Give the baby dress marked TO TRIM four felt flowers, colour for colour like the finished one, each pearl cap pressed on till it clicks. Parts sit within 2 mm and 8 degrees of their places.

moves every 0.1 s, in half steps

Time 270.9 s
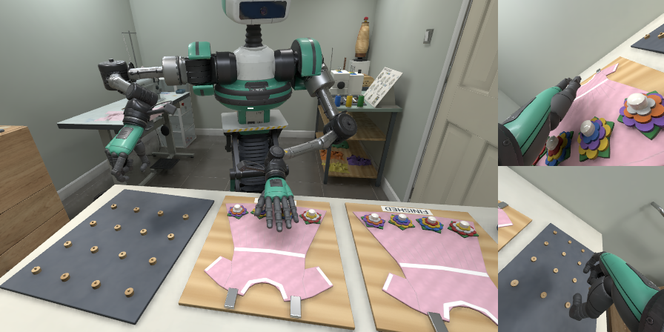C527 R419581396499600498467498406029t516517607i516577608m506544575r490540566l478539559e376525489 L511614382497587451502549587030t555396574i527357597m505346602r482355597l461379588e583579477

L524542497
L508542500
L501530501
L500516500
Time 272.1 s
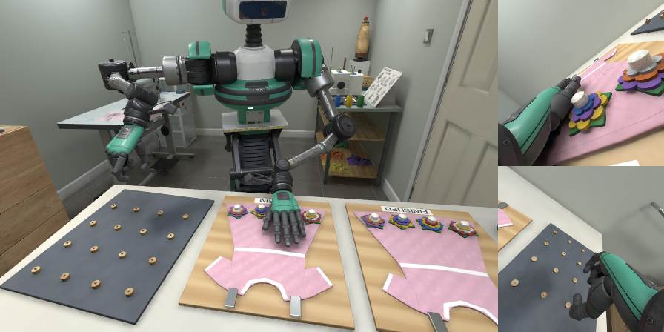C527 R419581396499600498467498406029t516517607i516577608m506544575r490540566l478539559e376525489 L514624381497587452502548587030t555396574i527357597m505346602r482355597l461379588e583581480

L500530500
L500532500
L500532500
hold
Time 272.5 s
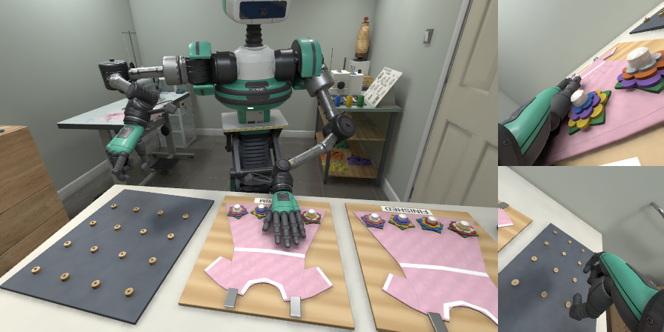C527 R419580396499600497467497406029t516517607i516577608m506544575r490540566l478539559e376525489 L514625382497588452502548588030t555396574i527357597m505346602r482355597l461379588e582581480

hold
hold
L500510500e500502503
L501486499e507496499
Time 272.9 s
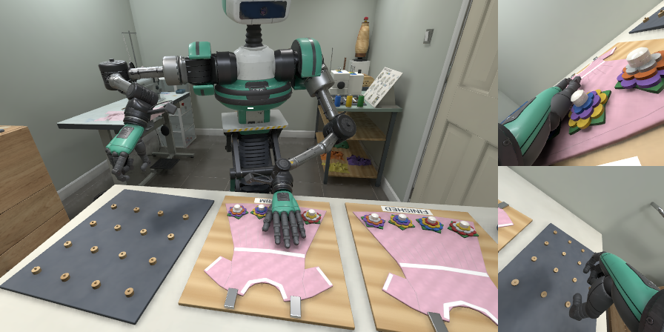C527 R419581396499600498467498406029t516517607i516577608m506544575r490540566l478539559e376525489 L514625382497589454503547588030t555396574i527357597m505346602r482355597l461379588e583580479

L506450495e519488496
L520422492e530480497
L554436488e547474503
L583474480e553474513
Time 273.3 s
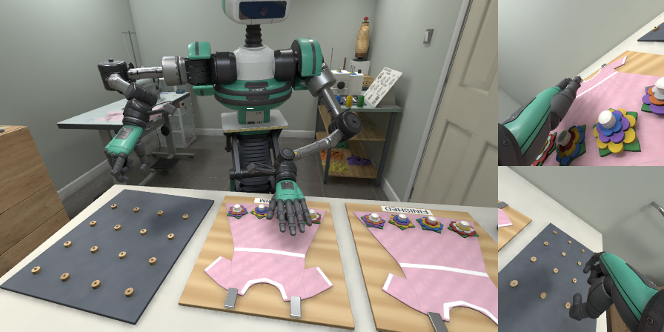C527 R419581395500600498467498406029t516517607i516577608m506544575r490540566l478539559e376525489 L517615380497587452502548587030t555396574i527357597m505346602r483355597l461379588e589577478

L581512479m499500500e542484516
L554530485
L527542494
L509540497
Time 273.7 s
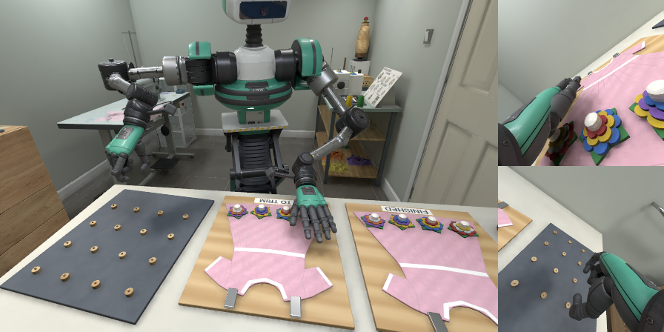C527 R419581396499600498467498406029t516517607i516577608m506544575r490540566l478539559e376525489 L531619377497587451502549587030t555396574i527357597m504346602r482355597l461379587e594575481

L500528500
L499516501
L500510500
L500510500
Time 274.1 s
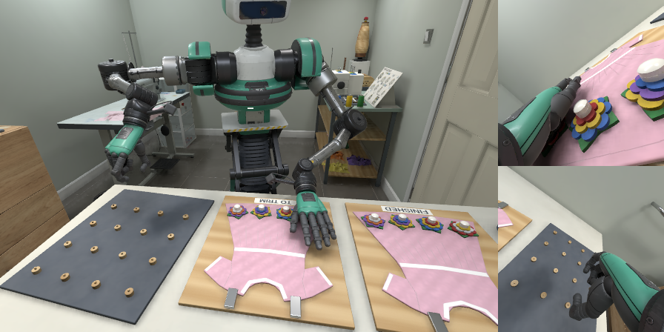C527 R419581396499600498467498406029t516517607i516577608m506544575r490540566l478539559e376525489 L531623377497587451502549587030t555396574i527357597m504346602r482355597l461378587e593577482

L500510500l500500499
L500512500
L500512500
L500516503l500500499
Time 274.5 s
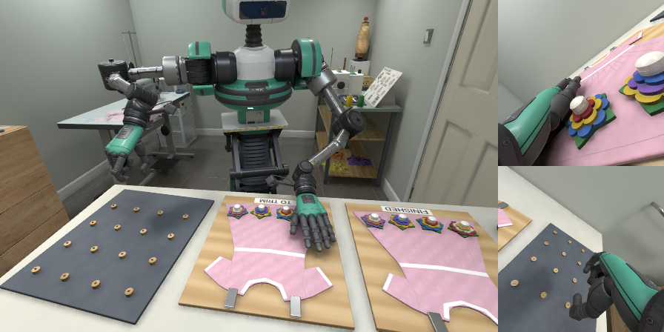C527 R419581396500600498467498406029t516517607i516577608m506544575r490540566l478539559e376525489 L531624377497587451502549587030t555396574i527357597m504346602r482355597l461380589e592577482

L499520501l499497496
L500524500
L500526500
L500530500
